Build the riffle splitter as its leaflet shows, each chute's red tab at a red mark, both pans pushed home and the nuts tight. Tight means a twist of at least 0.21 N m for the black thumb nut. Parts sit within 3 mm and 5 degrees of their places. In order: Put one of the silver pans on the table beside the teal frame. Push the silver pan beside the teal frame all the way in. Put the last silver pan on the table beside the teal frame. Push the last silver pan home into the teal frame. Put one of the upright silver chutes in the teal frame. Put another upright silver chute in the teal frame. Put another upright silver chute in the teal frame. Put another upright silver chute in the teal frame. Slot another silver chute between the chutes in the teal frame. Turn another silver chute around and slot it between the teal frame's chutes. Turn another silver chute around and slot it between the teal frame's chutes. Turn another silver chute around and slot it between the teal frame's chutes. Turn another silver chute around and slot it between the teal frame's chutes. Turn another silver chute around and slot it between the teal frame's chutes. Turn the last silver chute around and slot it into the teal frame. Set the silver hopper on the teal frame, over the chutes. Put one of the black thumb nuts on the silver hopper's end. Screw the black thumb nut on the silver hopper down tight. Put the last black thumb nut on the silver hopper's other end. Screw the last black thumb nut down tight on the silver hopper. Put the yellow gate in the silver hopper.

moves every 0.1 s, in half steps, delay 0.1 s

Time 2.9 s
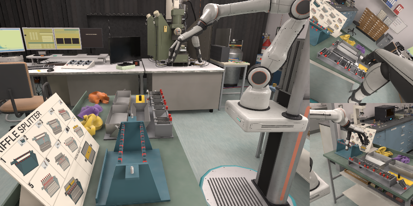C520 R552543547500600500400500498136t521485675i530648677m506649678r482650673l460647646e677477507

hold
B502504500
B507515500
B513529500
B518541500
B521548501
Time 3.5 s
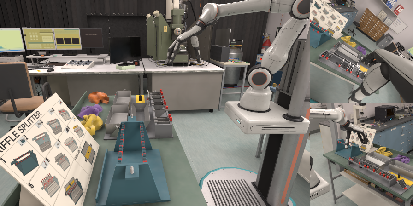C520 R549543539500600499400500498136t521484675i530648677m506649678r482650673l460647646e674477500

B522550501
B521547500
B517538500
B512526500
B506512500
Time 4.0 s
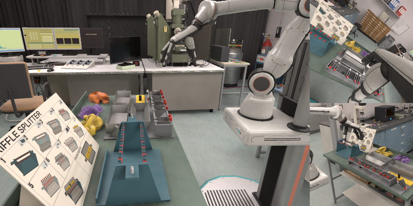C520 R538543513501600500400501498136t521484675i530648677m506649678r482650673l460647646e664477475

hold
hold
hold
hold
hold
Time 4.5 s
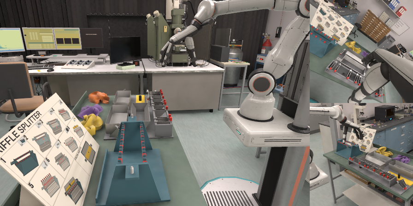C520 R537543513500600500400500498136t521484675i530648677m506649678r482650673l460647646e663477472

hold
hold
R500508500e500508500
R500522500e500522500
R500538500e500536500
R501548502e500542500
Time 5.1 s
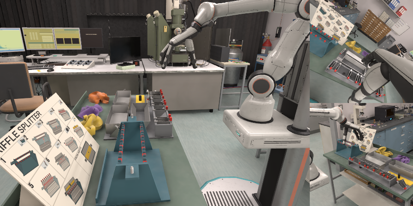C520 R537547512501600500400501498136t521484675i530648677m506649678r482650673l460647646e663479472

R501548502e500542500
R500544500e500542500
R500542500e500542500
R500540500e500542500
R500538500e500540500
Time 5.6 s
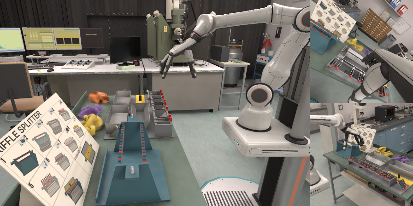C520 R537560512501600500400501498136t521484675i530648677m506649678r482650673l460647646e663490472

R500538500e500540500
R500528500e500540500
Re500524500
R501500502
hold
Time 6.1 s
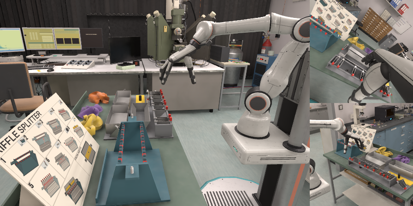C520 R537566512500600500400500498136t521484675i530648677m506649678r482650673l460647646e663500472

hold
hold
R495484503t500502501i500498501m500497500r500497500l500498501
R488474510501500502500t500508501i500492501m500492500r500492500l500494503
R466492529t500504501i500496501m500497500r500494500l500496502
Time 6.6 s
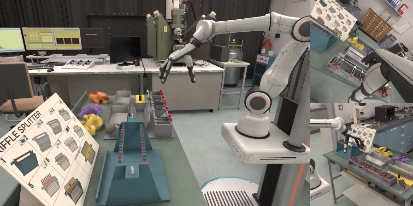C520 R537564513500600500400500498136t521486676i530646678m506647678r482647673l460645647e662500473

R443518549499500503500t500512503i500495501m500496500r500494500l500496502
R427536564500500504500t500504500i500504498m500496500l500502499
R424538566502500506500i500506498m500495500r500497500l500498501
R422540567502500506500m500497500
R422540567502500506500
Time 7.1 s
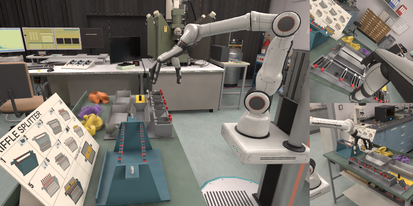C520 R520570527498600500400498497121t522495677i529635681m506639678r482639673l460641649e645495480

R421540570503500508500l500502499
R422538567501500509500l500502499
R422538567501500509500t500509501m500497500l500499501
R421538570503500508500t500501500i501509497m500499500l500504498
R424538566503500508500t500498500i501506498l500501500
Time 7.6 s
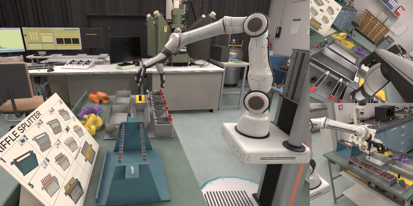C520 R498581546494600500400494496116t522499677i529636680m506637678r482639673l460641649e621496495

R422538567503500508500m500501500l500499501
R422538567501500509500i500505498m500501500
R422538567501500509500l500497501
R424538566504500509500
R422536567504500509500t500503501i500509498m500499500
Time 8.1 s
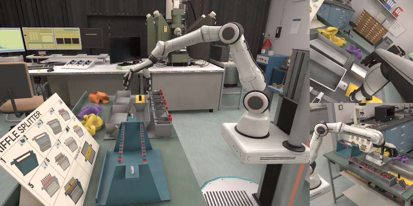C520 R477592564490600500401490495121t521495677i530636681m506638678r482639673l460639650e600505511

R422538567501500509500t500512502i500505499m500497500
R425536565501500509500t500519502i500499500m500495500
R429534560503500508500t500519501i500495501m500495500
R437530553503500508500t500488498i500507498m500503500
R458528534503500508500i501509497m500505500
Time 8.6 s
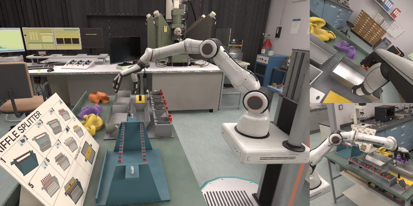C520 R456602582486599500401486494097t522514679i529632681m506633678r482639673l460639650e581524526

R477524520
R490512507i500503498
Ri500505498
hold
Rt500503500i500509497m500499500
